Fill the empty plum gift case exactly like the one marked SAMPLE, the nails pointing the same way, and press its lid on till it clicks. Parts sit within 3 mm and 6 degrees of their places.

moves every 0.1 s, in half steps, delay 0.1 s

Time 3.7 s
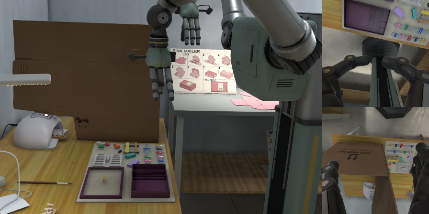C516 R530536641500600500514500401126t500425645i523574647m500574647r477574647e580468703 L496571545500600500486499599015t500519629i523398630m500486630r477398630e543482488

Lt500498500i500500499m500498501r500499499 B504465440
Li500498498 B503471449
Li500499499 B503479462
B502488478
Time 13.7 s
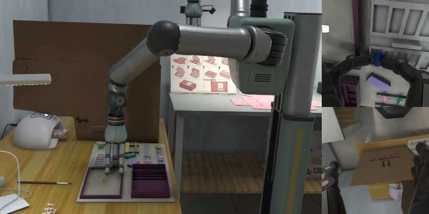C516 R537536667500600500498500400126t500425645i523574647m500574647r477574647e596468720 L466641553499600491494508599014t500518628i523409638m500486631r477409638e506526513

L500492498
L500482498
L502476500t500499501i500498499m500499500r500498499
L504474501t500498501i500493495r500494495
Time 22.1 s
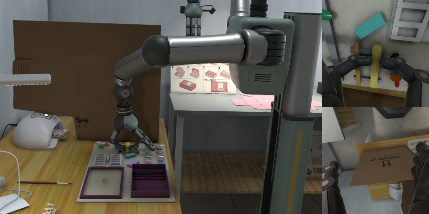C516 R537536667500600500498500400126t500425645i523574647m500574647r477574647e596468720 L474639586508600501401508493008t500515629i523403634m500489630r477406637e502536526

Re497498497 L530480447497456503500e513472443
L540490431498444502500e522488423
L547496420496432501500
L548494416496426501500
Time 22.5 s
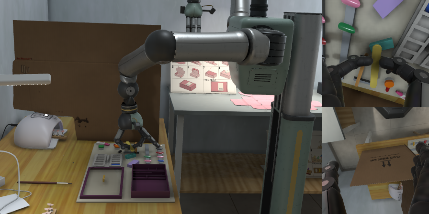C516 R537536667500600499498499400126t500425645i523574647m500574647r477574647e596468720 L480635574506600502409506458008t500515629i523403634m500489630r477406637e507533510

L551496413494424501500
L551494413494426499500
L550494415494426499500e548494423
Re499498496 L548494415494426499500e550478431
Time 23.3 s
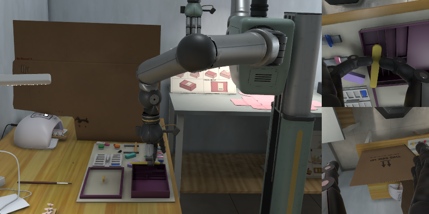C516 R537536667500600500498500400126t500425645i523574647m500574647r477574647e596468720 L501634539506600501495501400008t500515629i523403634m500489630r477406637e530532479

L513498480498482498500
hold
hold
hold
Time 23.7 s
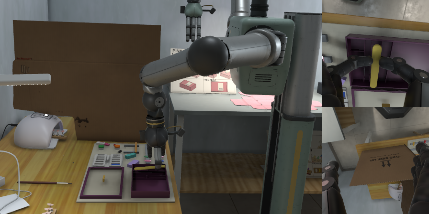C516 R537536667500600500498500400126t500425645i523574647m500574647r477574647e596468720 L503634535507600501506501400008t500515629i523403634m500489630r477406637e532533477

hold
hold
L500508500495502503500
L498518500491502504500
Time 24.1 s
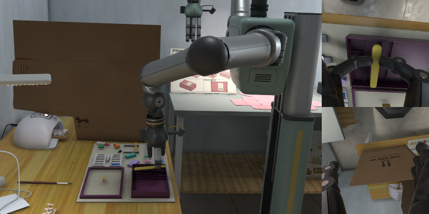C516 R537536667500600500498500400126t500425645i523574647m500574647r477574647e596468720 L503635535507600500506499400008t500515629i523403634m500489630r477406637e531533478

L498524500
L498522500
L500516498
L502508500
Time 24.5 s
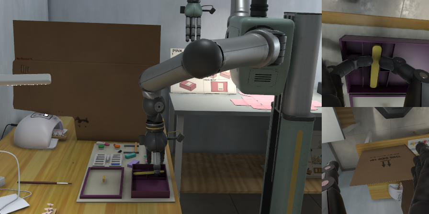C516 R537536667500600500498500400126t500425645i523574647m500574647r477574647e596468720 L502639534506600497505497400008t500515629i523403634m500489630r477405636e530535479

hold
hold
L502502500
hold
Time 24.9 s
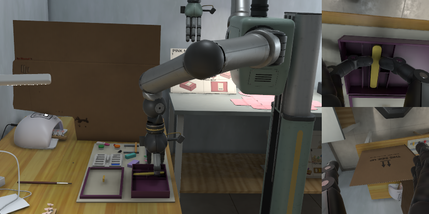C516 R537536667500600500498500400126t500425645i523574647m500574647r477574647e596468720 L502640534505600498506498400008t500515629i523403634m500489630r477405635e530535479

L502502500496500499500r500501501
Lt500499500m500501500
Lt500501500m500499500r500501500
hold
Lt500502500m500498500r500502501
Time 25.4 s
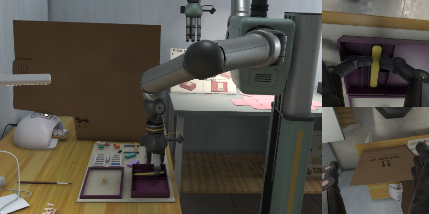C516 R537536667500600500498500400126t500425645i523574647m500574647r477574647e596468720 L502640534505600498506498400009t500515629i523403634m500488630r477405636e530535479

Lt500502500m500498500r500503502
Lt500501500r500503503
hold
Lr500502501
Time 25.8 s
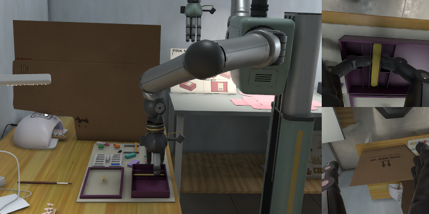C516 R537536667500600500498500400126t500425645i523574647m500574647r477574647e596468720 L502640535505600498506498400012t500516629i523403634m500487631r477406636e530535479

L502496500r500498498
L504486501
L502478500
L502474500i500498498m500499500r500497498
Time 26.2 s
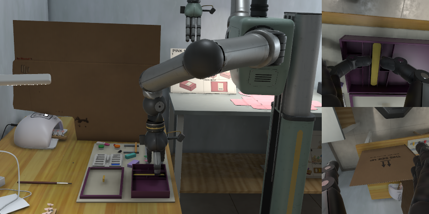C516 R537536667500600500498500400126t500425645i523574647m500574647r477574647e596468720 L502637535506600497505497400012t500516629i523403634m500486631r477404635e530534479

L502482500i500496497r500496497
Li500496496r500495496
hold
Lr500497497
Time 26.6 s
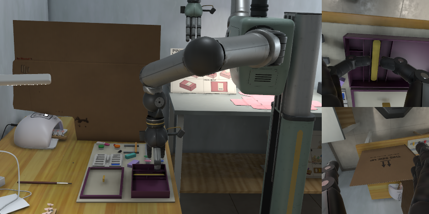C516 R537536667500600500498500400126t500425645i523574647m500574647r477574647e596468720 L502635535506600497506496400013t500516629i523403634m500486631r477399631e530533479

L502498502i500497498
L498498518502500500500i500498498
L492500537503500503500i500496497e477498519
L484502560505500505500i500496496e465496537
L480502580505500507500
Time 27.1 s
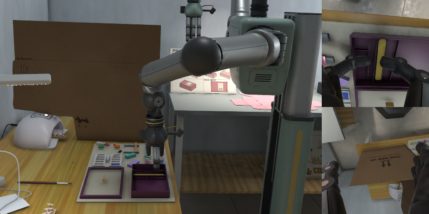C516 R537536667500600500498500400126t500425645i523574647m500574647r477574647e596468720 L501635540505600498506498400013t500517629i523401632m500486631r477398629e525533483

L478500587507500506500
L478500587507500506500
L484500568505500505500
L489502547505500505500
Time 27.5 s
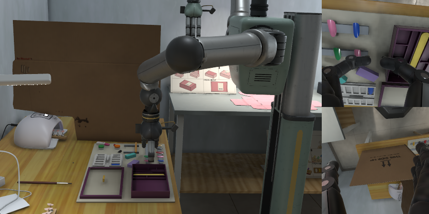C516 R537536667500600500498500400126t500425645i523574647m500574647r477574647e596468720 L495636558500600502506502400013t500516629i523398629m500486631r477398629e516535494

L495500523
hold
hold
hold
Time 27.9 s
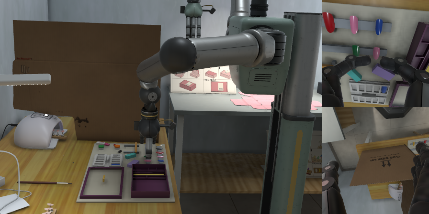C516 R537536667500600500498500400126t500425645i523574647m500574647r477574647e596468720 L494636563499600504506504400013t500516629i523398629m500486631r477398629e515535496

L502508500
L502518500
L502520498500498500500
L502518498
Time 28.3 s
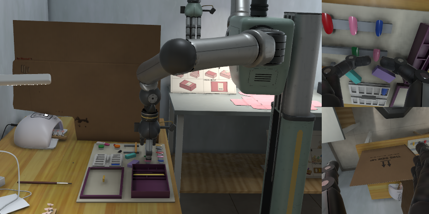C516 R537536667500600500498500400126t500425645i523574647m500574647r477574647e596468720 L494639563499600504506504400013t500516629i523398629m500486631r477398629e515537496

L502516500500500500500
L502510500
hold
L500502500t500499501m500502500
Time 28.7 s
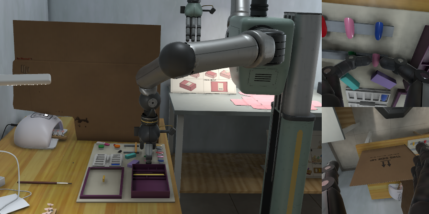C516 R537536667500600500498500400126t500425645i523574647m500574647r477574647e596468720 L494641563499600504506504400013t500516628i523398629m500486630r477398629e515539497

Lt500496501m500505500
hold
Lt500496501m500505500
Lt500497501m500505500
Lt500501500m500502499
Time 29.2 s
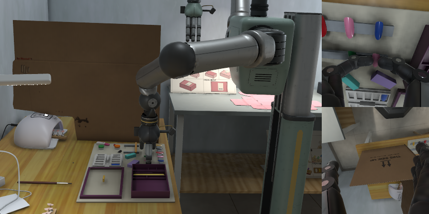C516 R537536667500600500498500400126t500425645i523574647m500574647r477574647e596468720 L494641563499600504506504400005t500513628i523398629m500490631r477398629e515539497

Lt500500499i500503503m500503498r500504504
Li500504504r500505504
Li500505505r500506505
Li500506505m500502499r500505504
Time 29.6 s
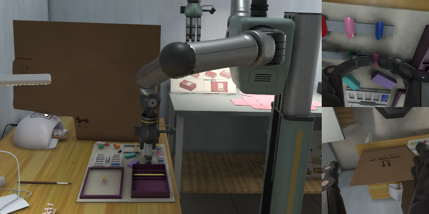C516 R537536667500600500498500400126t500425645i523574647m500574647r477574647e596468720 L494641563499600504506504400005t500513628i523400631m500490630r477401633e515539497

Li500503502r500506504
L502500498
L502494498
L502486498
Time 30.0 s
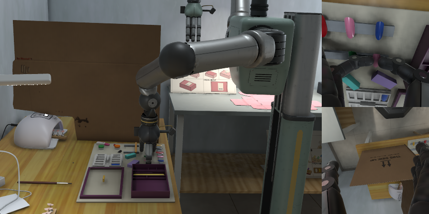C516 R537536667500600500498500400126t500425645i523574647m500574647r477574647e596468720 L494641563499600504506504400005t500513628i523407637m500490630r477408637e515539497

L500478500i500496497r500501501
L498476500
L484480496e497484503
L464486494e494482509
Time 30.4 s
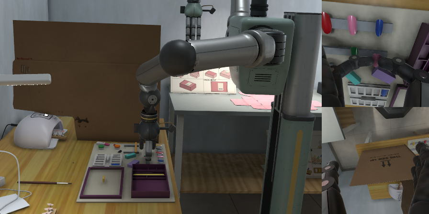C516 R537536667500600500498500400126t500425645i523574647m500574647r477574647e596467720 L493637563499600504506504400005t500513628i523407637m500490630r477409638e515536496

L439490490
L421494488
L412498488
L415500487
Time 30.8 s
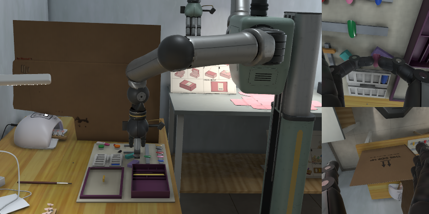C516 R537536667500600500498500400126t500425645i523574647m500574647r477574647e596467720 L479636561499600504506504400005t500513628i523406636m500490630r477409638e512534500

L433502489
L452502493
L479502495
L494500499
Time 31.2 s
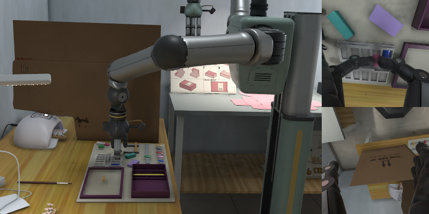C516 R537536667500600500498500400126t500425645i523574647m500574647r477574647e596467720 L465636559499600504506504400005t500513628i523406636m500490630r477409638e510535504

hold
hold
L502506498
L502512500500500498500
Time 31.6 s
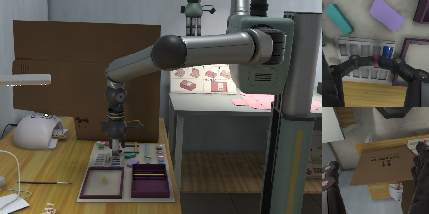C516 R537536667500600500498500400126t500425645i523574647m500574647r477574647e596467720 L465637558499600504506504400005t500513628i523406636m500490630r477409638e510535505

L502516500
L502514500
L502510498
L502506500
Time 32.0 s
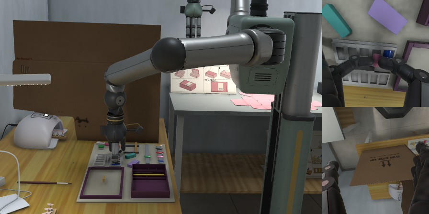C516 R537536667500600500498500400126t500425645i523574647m500574647r477574647e596467720 L465640559500600504506504400005t500513628i523406636m500490630r477409638e509537505

L502504500
hold
hold
hold
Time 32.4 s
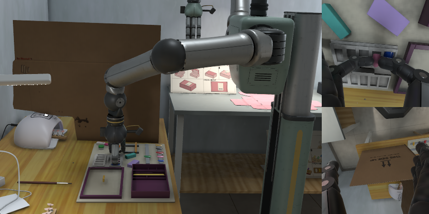C516 R537536667500600500498500400126t500425645i523574647m500574647r477574647e596467720 L465641559500600504506504400005t500513628i523405636m500490630r477409638e509537506

hold
Lm500501499
Li500499500m500501500
Lt500501500m500499500
hold
Lt500502500i500498499m500498500
Li500500501
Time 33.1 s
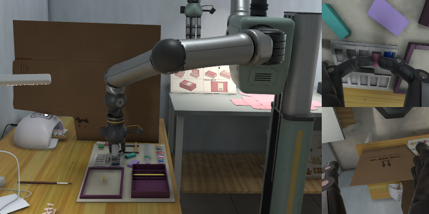C516 R537536667500600500498500400126t500425645i523574647m500574647r477574647e596467720 L465641559500600504506504400007t500514628i523405635m500490630r477409638e509537506

L502496498t500501500
L502490498
L502482500i500499499m500498500r500496497
L502476500500500498500t500500501i500495495r500492494e497482503
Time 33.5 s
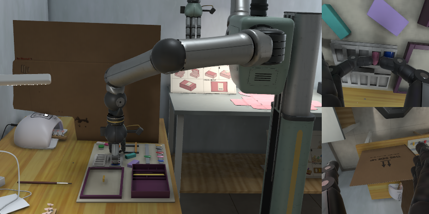C516 R537536667500600500498500400126t500425645i523574647m500574647r477574647e596467720 L465640559500600504506504400009t500515628i523406637m500488630r477409638e510537505

L502474498i500493494r500491493
Li500492494r500492494
L502494500r500495496
Li500496497
